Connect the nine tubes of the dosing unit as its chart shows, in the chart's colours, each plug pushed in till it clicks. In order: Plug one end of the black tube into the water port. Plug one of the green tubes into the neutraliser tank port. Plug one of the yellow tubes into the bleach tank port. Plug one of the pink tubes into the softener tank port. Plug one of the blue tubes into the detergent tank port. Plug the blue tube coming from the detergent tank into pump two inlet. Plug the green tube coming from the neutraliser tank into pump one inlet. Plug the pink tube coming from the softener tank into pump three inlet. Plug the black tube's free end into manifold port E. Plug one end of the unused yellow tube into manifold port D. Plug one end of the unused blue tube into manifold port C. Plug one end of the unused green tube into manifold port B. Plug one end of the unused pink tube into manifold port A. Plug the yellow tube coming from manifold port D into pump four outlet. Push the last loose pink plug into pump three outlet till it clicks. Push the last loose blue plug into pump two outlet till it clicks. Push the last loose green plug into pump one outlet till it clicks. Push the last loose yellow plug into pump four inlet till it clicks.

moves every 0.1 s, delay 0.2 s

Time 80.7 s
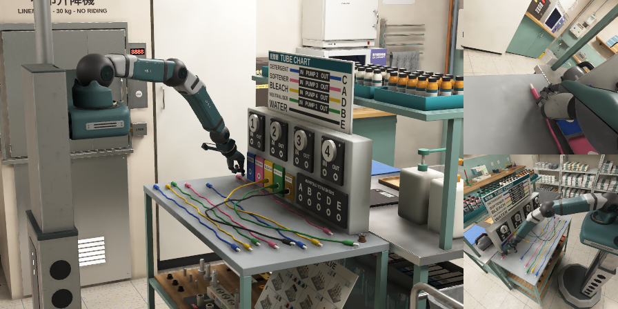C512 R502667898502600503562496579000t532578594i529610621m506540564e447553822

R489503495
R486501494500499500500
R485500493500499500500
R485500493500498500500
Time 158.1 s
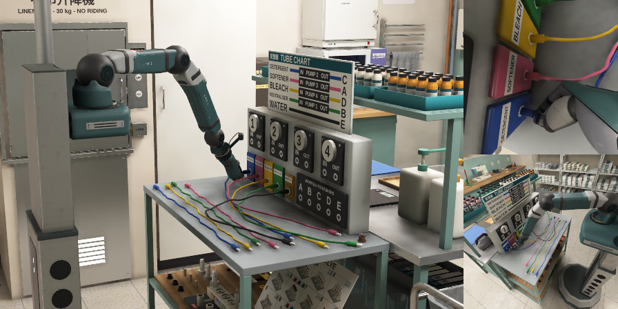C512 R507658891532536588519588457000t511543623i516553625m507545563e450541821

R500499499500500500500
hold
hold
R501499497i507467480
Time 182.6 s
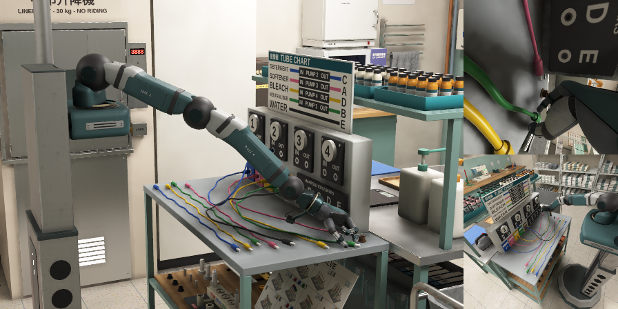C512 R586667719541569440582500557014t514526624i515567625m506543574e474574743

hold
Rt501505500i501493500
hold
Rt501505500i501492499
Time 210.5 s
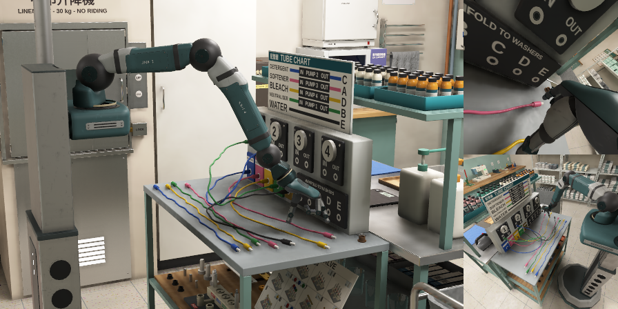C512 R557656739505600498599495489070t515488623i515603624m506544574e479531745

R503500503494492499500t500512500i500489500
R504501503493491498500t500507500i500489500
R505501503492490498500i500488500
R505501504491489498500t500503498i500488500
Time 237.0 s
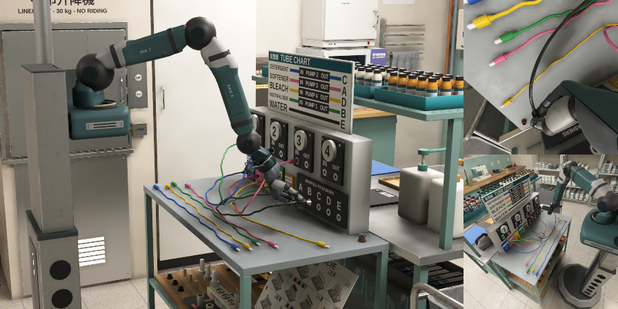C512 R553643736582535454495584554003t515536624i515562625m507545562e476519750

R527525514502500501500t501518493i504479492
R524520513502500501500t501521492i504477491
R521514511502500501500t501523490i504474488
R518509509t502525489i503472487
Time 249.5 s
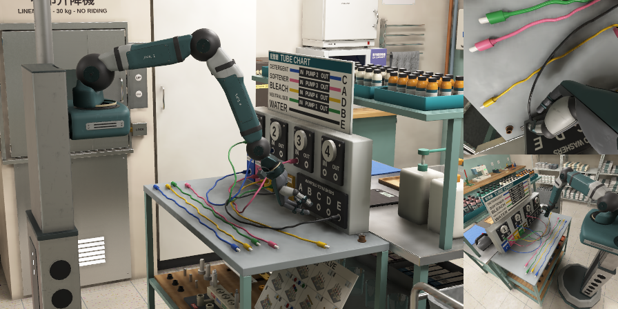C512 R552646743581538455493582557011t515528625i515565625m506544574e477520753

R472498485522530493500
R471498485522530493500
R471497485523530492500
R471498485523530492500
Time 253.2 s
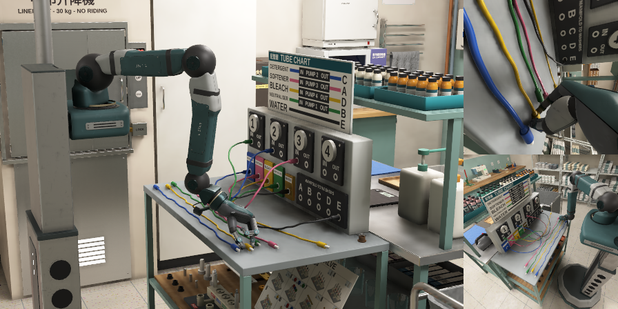C512 R510666713522579443594499535004t515533625i515561627m506544574e476534729

R498504498m500500497
R498503498i506470486m500500497
R498502499t503526489m500500497
R498501499m500500497
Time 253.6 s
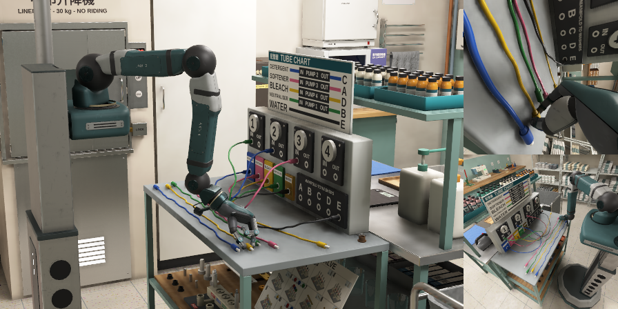C512 R510666713522579443594499535001t515537624i515561626m506544571e476534729

R498500499
R499499499m500500497
R499497499
R500496500t502520492i504476490m500500497
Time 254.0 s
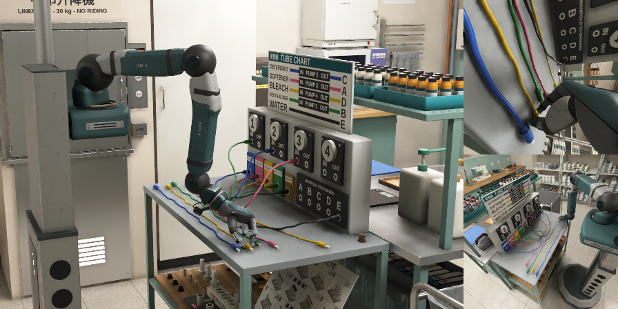C512 R510666713522579443594500535001t515536624i515560626m506544568e475534729

R500496500t502512496i503484494m500500497
R500497500i500484494
Rm500501498
Ri501485495
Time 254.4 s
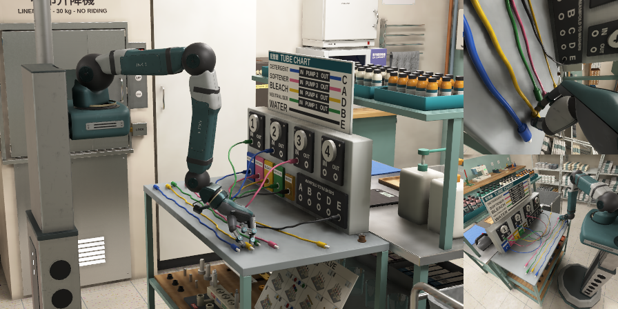C512 R510665713521579443594500535002t514536624i519560626m507544564e475532729

hold
R500498501
R499491503
R498481506499498500500
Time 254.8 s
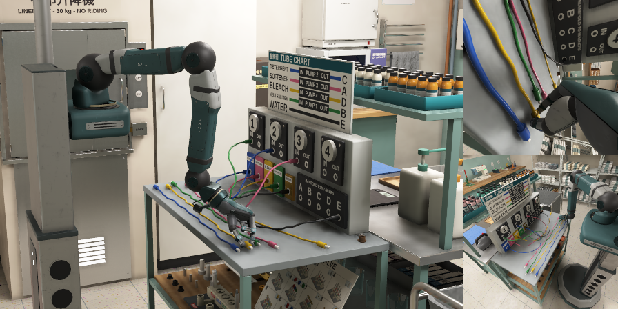C512 R510665713521579443594500535003t515535624i516560626m507545562e475532729

R499471510497495502500
R502465514495491504500
R508466518490485507500
R514472521485479509500
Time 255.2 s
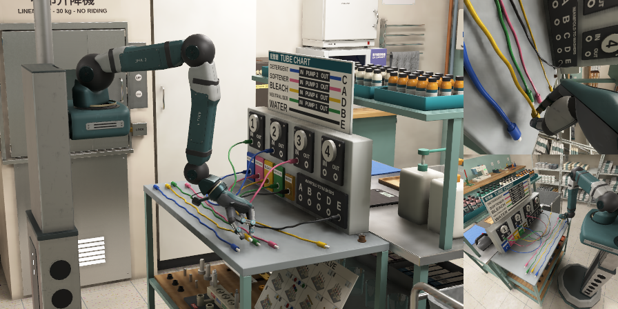C512 R509655716523578442592503540003t515535624i516560626m507545562e474521732

R519481522482474511500
R522488521481472511500t502515495i502484494
R523491521480471511500t503518494i503481493
R523492520480471511500t503520493i504478492
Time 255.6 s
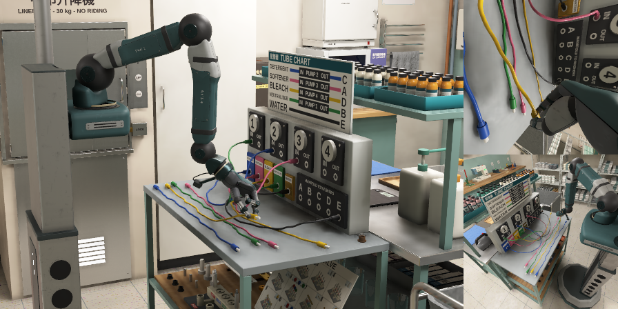C512 R516645724533568434573526563003t515535624i516560626m507545562e472510741

R523491521480470510500t502523491i504476490
R523491521481470510500t502525490i503473488
R524491520481470509500t503528488i501471485
R524491520481470509500t505527488
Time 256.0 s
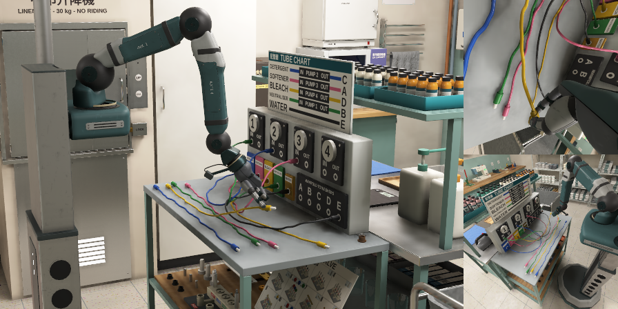C512 R527640734555553436531558575002t514536624i520559626m507545562e471507748

R525493520482470508500i504471486
R527497521484472508500
R530507521488478506500
R531517521493484504500
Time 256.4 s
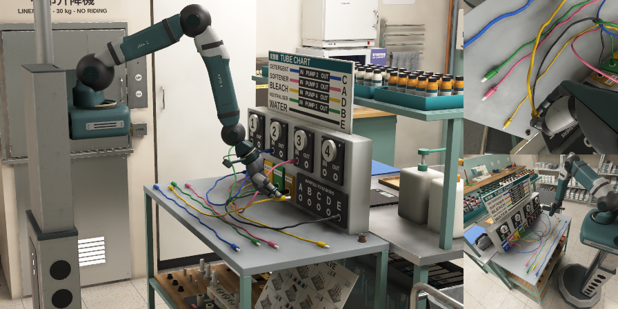C512 R538637743574546451493578562002t516535624i516559626m507545562e472507753

R530526520497491502500
R528529519500496501500
R526527517
R525524516502500501500
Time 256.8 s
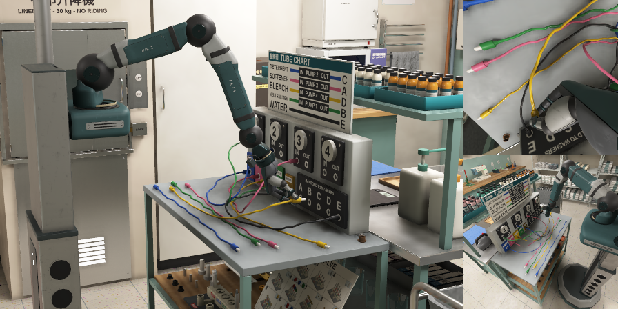C512 R550645750579546460481581555002t517535624i516559626m507545562e477519758

R522519514
R519513512501499500500
R516509509t501525490i505475489
R514506507501500500500t500517494i503482493
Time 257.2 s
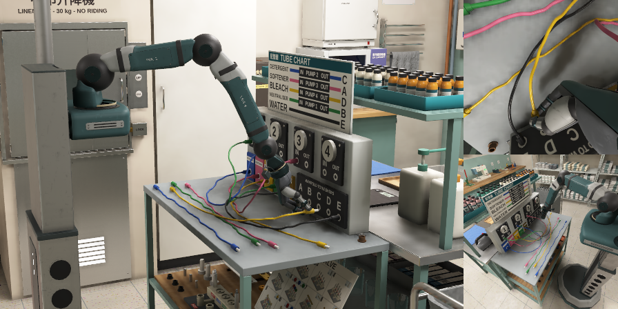C512 R560654756579548461480580557002t517535624i516559626m507545562e479531760

R509503505t499513496i502486495
hold
hold
hold
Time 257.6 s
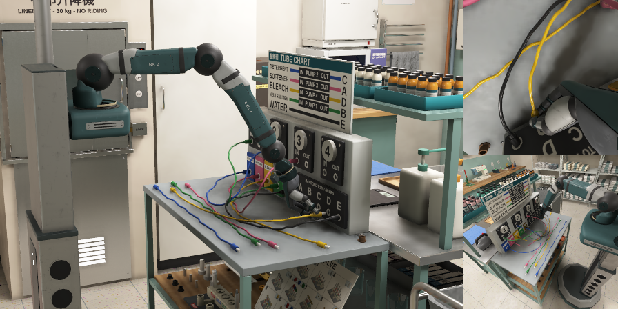C512 R565657759579548461480580557003t516534625i516559626m507545562e480536761

hold
hold
hold
R501500500498497499500
R502500501497494498500
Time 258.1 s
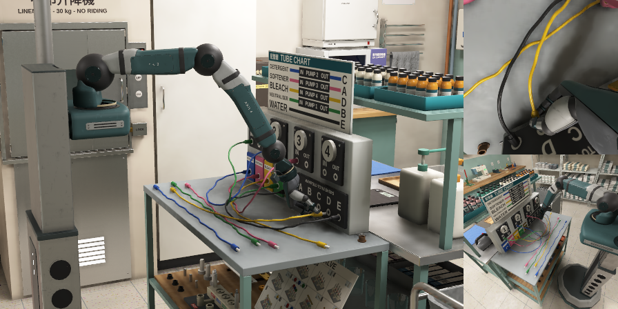C512 R564657759579548461480580557003t516534625i516559626m507545562e480536761

R503500501496493497500
R503500502496494498500
R503500501498496499500
R503500501499498499500
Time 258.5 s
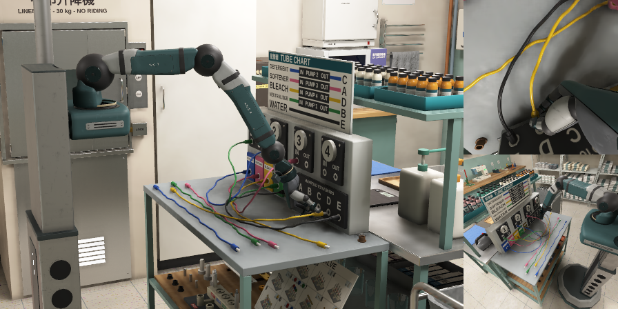C512 R566656759583544466478583552003t516534625i516559626m507545562e480536762

R503500501
R503500502
R503500502
R504500502
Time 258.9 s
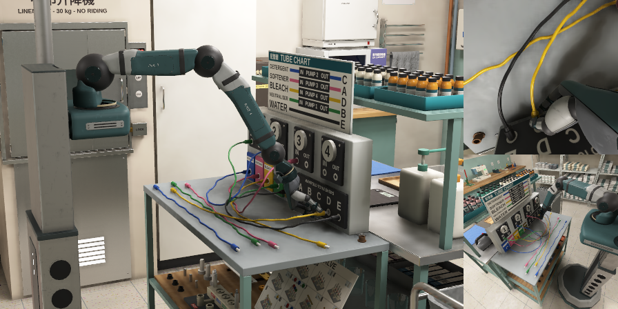C512 R567656760584542467477584550003t516534625i516559626m507545562e480537762

hold
hold
Rt499517494i503483494
Rt500520493i504480492
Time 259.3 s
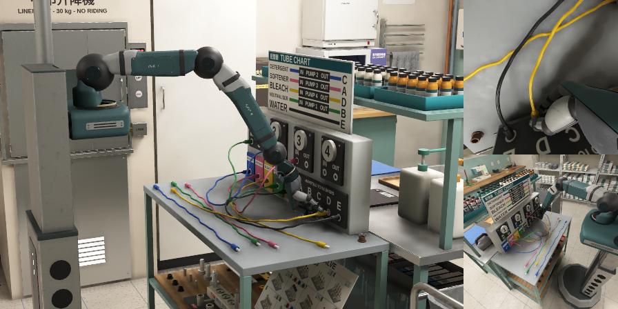C512 R568657760584542467477584550003t516534625i516559626m507545562e480538762

Rt501525490i505475489
R502499501t501529487i505471486
R503499501t502532485i505468484
hold
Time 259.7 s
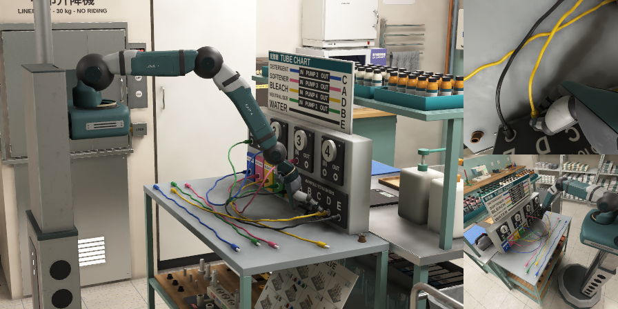C512 R568656760584542467477583550002t516535624i516559626m507545562e480538762

hold
hold
R503500501
R505500501
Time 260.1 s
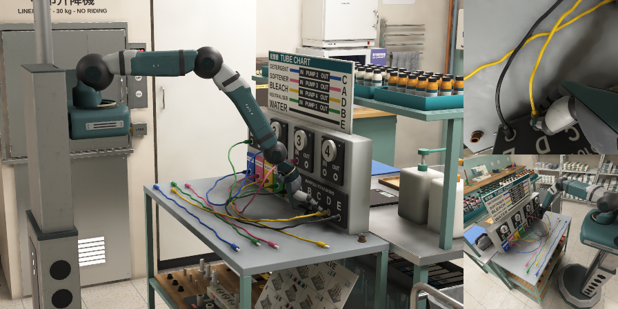C512 R568656760584543467477583550002t516536624i516559626m507545562e480538762

R506499502
R507499502500499500500
R508499503
R508499502
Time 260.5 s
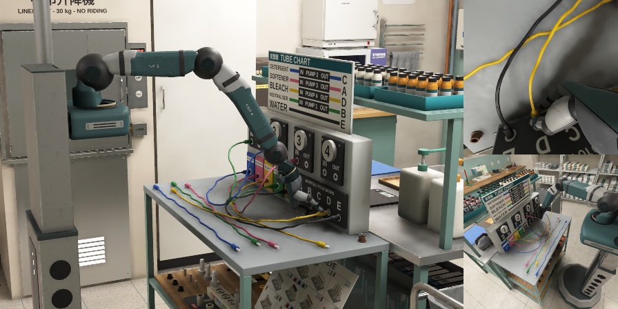C512 R569656761584543468477583550001t517536624i516559626m507545562e480538762

hold
hold
hold
R502500501t500523491i504475489
